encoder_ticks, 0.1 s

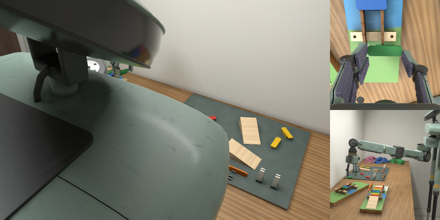R joints -54 101 86 39 92 97 129, 806 419 121, 5 12 -99, 92 -39 0, 57. Torso joints 618. Base. Camera -30 -227 693, 71 38 -60, 49 -87 2
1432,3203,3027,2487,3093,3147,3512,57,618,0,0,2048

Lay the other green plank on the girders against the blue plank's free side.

1428,3194,3033,2475,3100,3134,3523,48,618,0,0,2048
